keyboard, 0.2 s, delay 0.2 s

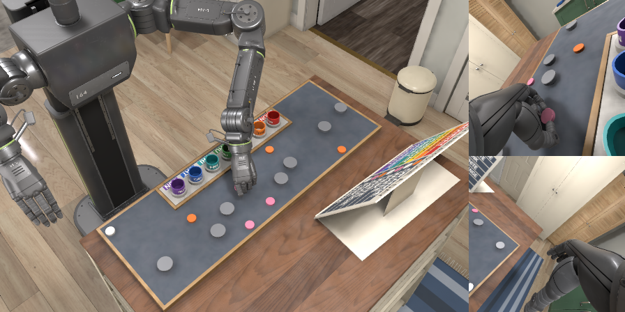R -411 795 532, 0 100 0, 67 0 -74, 81, tips 13 -10 103, 18 89 104, 3 90 105, -11 90 102, -24 88 86. L -20 1090 758, 0 100 0, -13 0 99, 12, tips 14 -21 90, 15 -55 91, 5 -37 61, -8 -33 54, -18 -33 49. Camera 1106, -2 78 63, 100 3 0

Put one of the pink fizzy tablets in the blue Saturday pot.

L> a32 r24 w8 x4 middle 0 0 -1 ring 0 0 -1 little 0 -1 -1
